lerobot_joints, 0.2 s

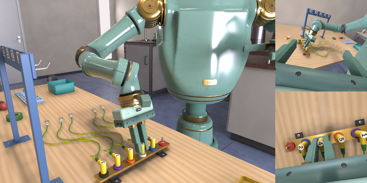R joints 28 55 -37 107 -147 87 -29, 446 -299 45, 24 20 -95, 62 -78 -1, 13. L joints 24 57 -36 133 133 -39 133, 334 68 288, 9 -99 -7, -99 -9 8, 110. Torso joints 393. Camera 953 -331 362, -96 4 -29, 5 100 -1
{"right_j1.pos": 27.6, "right_j2.pos": 54.7, "right_j3.pos": -37.2, "right_j4.pos": 107.1, "right_j5.pos": -147.4, "right_j6.pos": 86.8, "right_j7.pos": -28.8, "right_grip.pos": 12, "left_j1.pos": 24.2, "left_j2.pos": 57.3, "left_j3.pos": -35.9, "left_j4.pos": 132.7, "left_j5.pos": 132.5, "left_j6.pos": -38.8, "left_j7.pos": 133.1, "left_grip.pos": 100, "t1.pos": 393.4}

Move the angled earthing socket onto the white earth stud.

{"right_j1.pos": 27.6, "right_j2.pos": 54.7, "right_j3.pos": -37.2, "right_j4.pos": 107.1, "right_j5.pos": -147.3, "right_j6.pos": 86.9, "right_j7.pos": -28.8, "right_grip.pos": 27, "left_j1.pos": 24.2, "left_j2.pos": 57.3, "left_j3.pos": -36.0, "left_j4.pos": 132.7, "left_j5.pos": 132.5, "left_j6.pos": -38.8, "left_j7.pos": 133.1, "left_grip.pos": 100, "t1.pos": 393.6}
